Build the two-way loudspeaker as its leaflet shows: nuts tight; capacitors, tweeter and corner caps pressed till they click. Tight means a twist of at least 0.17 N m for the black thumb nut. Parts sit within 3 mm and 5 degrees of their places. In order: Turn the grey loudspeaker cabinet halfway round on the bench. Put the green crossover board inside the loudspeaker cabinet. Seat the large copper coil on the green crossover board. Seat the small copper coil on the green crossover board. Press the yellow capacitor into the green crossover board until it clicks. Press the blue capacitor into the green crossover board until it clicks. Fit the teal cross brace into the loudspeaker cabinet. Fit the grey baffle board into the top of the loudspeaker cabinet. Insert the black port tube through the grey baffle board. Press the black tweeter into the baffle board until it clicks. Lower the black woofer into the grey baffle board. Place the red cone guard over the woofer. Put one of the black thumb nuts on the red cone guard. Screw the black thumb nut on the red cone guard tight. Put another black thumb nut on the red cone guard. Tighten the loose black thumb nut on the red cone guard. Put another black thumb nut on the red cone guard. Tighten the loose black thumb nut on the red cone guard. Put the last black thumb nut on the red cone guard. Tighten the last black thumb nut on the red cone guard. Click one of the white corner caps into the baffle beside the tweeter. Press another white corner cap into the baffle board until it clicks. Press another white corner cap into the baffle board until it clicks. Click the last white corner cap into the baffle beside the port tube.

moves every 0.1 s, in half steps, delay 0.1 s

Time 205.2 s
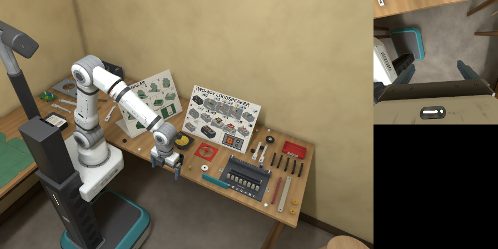C543 R487741430501600499586499449110e412644471

hold
R500496500
R500484500e500484500
R500468500e500466500
R500452500e500454500
R500444500e497454502
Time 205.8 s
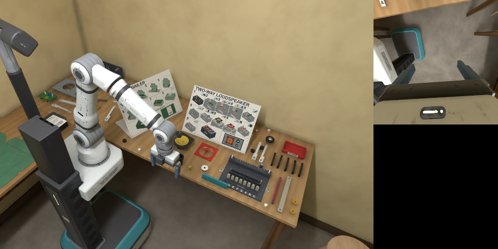C543 R487736430501600499586499449110e412638471

R500446500e497456502
R500454500e498458501
R500460500e500458500
R500458500e500458500
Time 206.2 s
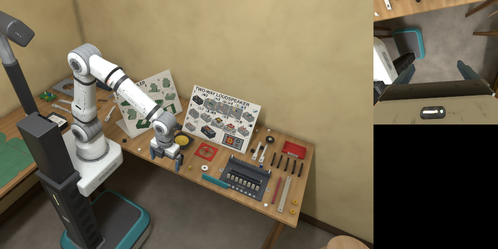C543 R487726430501600499586499449110e412629471

R500458500e500458500
R500458500e500458500
R500460500e502458499
R500468500e505458496
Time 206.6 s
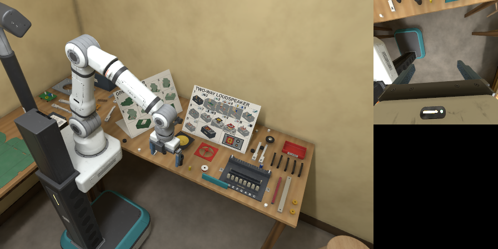C543 R487717430501600499586499449110e412620471

R500482500e505470496
hold
hold
hold
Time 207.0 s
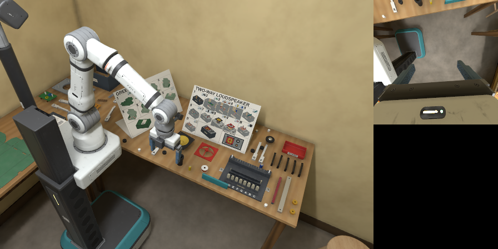C543 R487714430501600500586499449110e412617471

hold
R503500510
R506500525
R514500549
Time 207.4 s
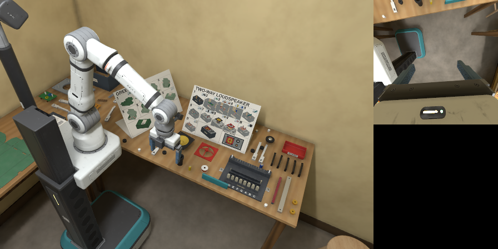C543 R487714431501600500586499449110e412616471

R520502572
R526502593
R528502606500498500500
R529502610
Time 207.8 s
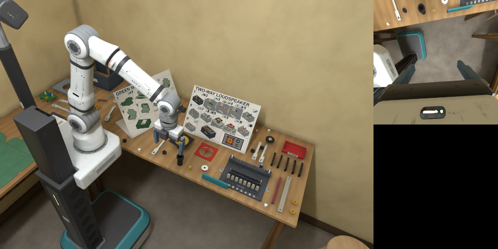C543 R491714447501600499586499449110e412616476

R527504611
R524504614
R517502614
R508502616500498500500
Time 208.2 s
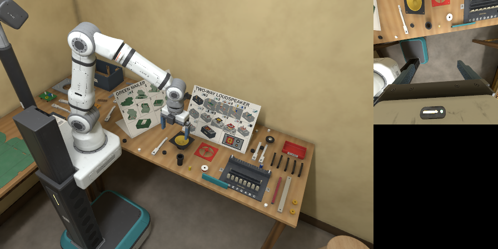C543 R496715470501600499586499449110e413616481

R501504616
R494504616502498499500
R488504615503498500500
R478502613
